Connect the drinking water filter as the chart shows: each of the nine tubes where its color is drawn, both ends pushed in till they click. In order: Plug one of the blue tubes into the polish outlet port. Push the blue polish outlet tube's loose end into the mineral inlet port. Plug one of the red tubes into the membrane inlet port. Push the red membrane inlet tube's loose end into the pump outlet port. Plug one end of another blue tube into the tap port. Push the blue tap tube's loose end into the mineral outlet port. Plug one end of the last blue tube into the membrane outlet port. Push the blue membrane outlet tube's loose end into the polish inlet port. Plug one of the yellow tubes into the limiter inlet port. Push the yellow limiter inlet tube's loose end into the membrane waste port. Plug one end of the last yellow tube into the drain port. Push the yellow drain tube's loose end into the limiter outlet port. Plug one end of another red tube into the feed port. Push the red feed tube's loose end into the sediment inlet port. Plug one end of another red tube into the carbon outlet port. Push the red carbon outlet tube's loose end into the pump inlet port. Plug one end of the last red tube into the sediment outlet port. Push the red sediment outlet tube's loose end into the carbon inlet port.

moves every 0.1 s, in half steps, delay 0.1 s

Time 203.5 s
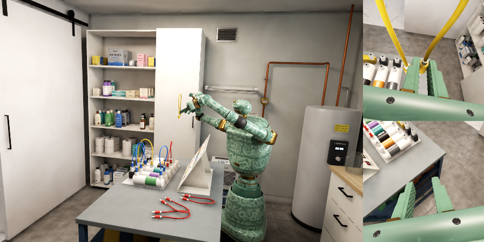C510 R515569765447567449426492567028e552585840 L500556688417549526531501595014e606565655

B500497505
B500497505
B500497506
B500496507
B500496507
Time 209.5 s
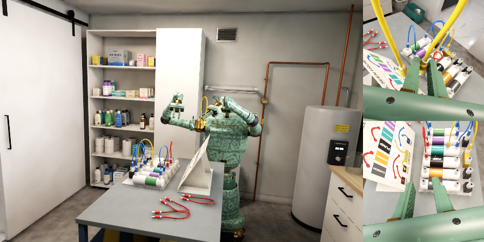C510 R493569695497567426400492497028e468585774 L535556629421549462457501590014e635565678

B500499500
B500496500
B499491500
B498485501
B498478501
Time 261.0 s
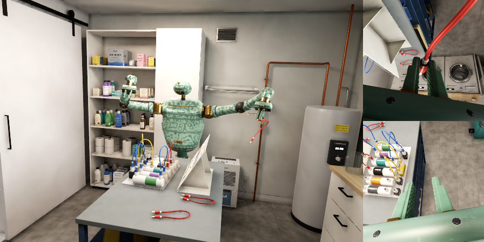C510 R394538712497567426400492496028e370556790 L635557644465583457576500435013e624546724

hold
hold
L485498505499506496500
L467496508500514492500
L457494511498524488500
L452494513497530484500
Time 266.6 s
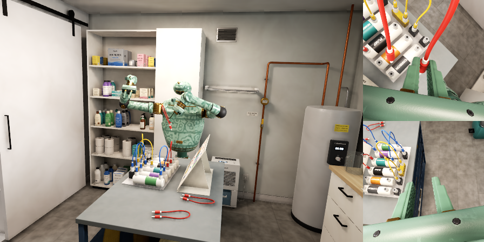C510 R394538712497567426400492496028e370556790 L478574678441580492474491596013e577557695

L442558503490532522500
L438564503491530524500
L433576500492526528500
L432582498492522528500
L432588498494516527500
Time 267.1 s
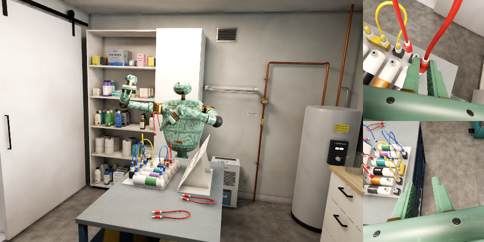C510 R394538712497567426400492496028e370556790 L461593678424565504502496600013e570577694

L434588498494510527500
L437590494493504525500
L445588492494500521500
L456580495496498514500
L469566495
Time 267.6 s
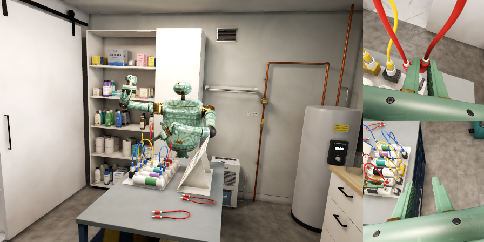C510 R394538712497567426400492496028e370556790 L446615676413550505507502600013e560597701

L482548497
L492534500
L498516501
hold
hold
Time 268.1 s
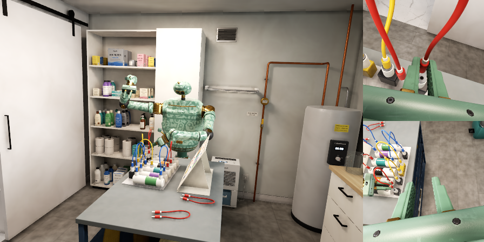C510 R394538712497567426400492496028e370556790 L443623676413549505507502600013e557601703

hold
L500500500
hold
hold
hold
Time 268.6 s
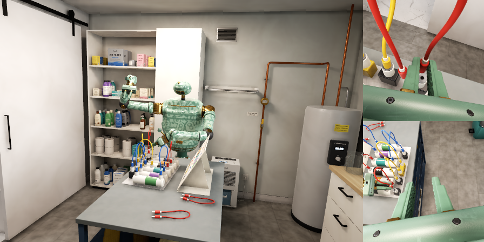C510 R394538712497567426400492496028e370556790 L443623676413549505507502600013e557601703

L504506505501500504500
L505516509502500506500
L504520507502500506500
L502518506503500503500
L499516504
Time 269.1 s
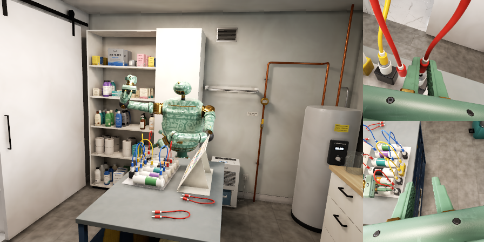C510 R394538712497567426400492496028e370556790 L444627677412546505507501600013e558604704

L497514503
L497512503
L498512501
L500508500
hold
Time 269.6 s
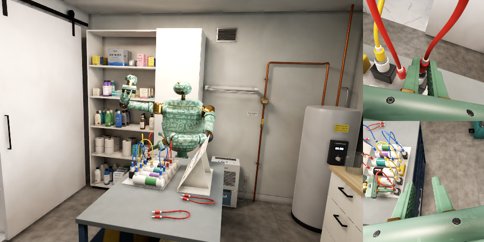C510 R394537712497567426400492496028e370556790 L443630678411546506507500600013e557606705

hold
L500512500
L500520500
L500524500
L500528500
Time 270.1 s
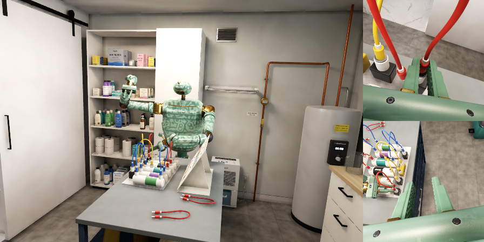C510 R394537712497567426400492496028e370556790 L443631678411545506507501600013e557607706

L500528500
L500518500
L500510500
L500502500
hold
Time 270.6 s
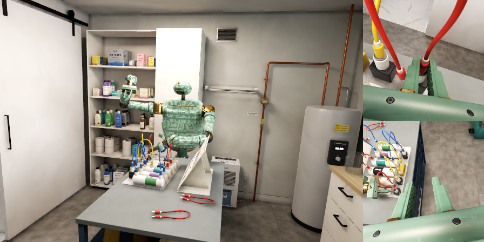C510 R394538712497567426400492496028e370556790 L443632678411545506507500600013e557607706

hold
hold
L500500500500500500512
hold
hold
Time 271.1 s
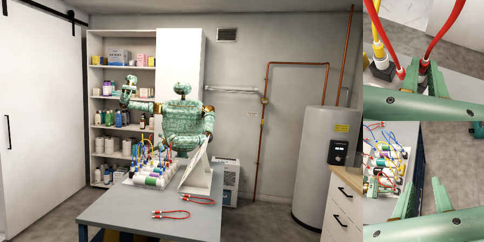C510 R394538712497567426400492496028e370556790 L443633677411546506507500600025e557607706

hold
L507498502
L521494500501498497500
L534496494505496494500
L541502483512494490500
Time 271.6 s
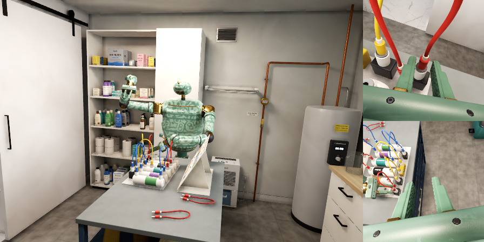C510 R394538712497567426400492496028e370556790 L447632677412547505505499600025e561606706

L535510472517492488500
L520512462519492488500
L503512463518492490500
L492510475515494493500
L493506485509496495500
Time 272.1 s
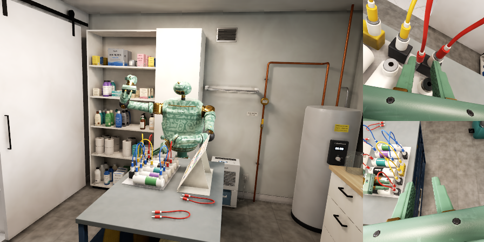C510 R393538712497567426400492496028e370556790 L451635669416554507498483599025e558603704

hold
L500500500
hold
hold
hold
hold
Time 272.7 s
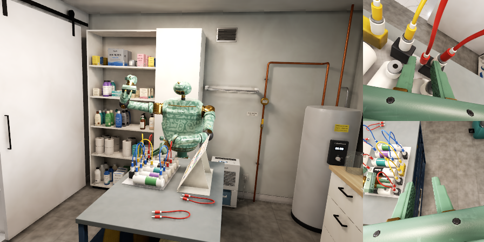C510 R394538712497567426400492496028e370556790 L450635668417555507497482598025e557602703

L492504502
L484510503
L480512504
L482512502
L484510501
L488508502
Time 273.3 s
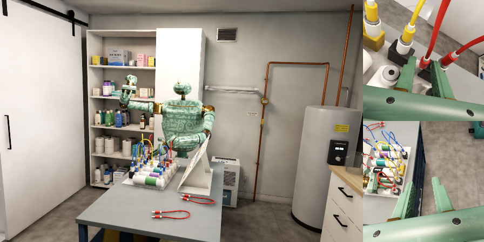C510 R394538712497567426400492496028e370556790 L446638669417555508497482598025e553603704

L492504502
hold
L500500500
L502500499500500500475
hold
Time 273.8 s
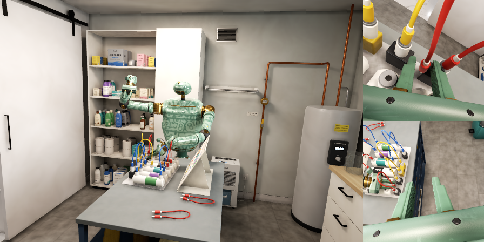C510 R394538712497567426400492496028e370556790 L445639669417555508497482598025e551603705

hold
hold
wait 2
L505482496
L511466488498498501500
L517452474493496498500
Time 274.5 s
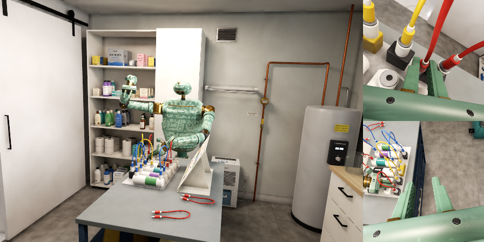C510 R394538712497567426400492496028e370556790 L445638668417555508497482598014e551602704

L521448460488494495500
L524452455485494492500
L523460459481494493500
L520472471483496493500
L517484482488498495500
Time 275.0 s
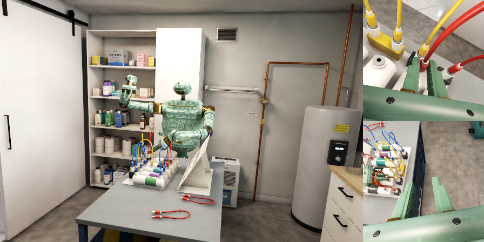C510 R394538712497567426400492496028e370556790 L450626659419559497491493599013e556594700

L510492491
L503498497497500499500
hold
hold
hold
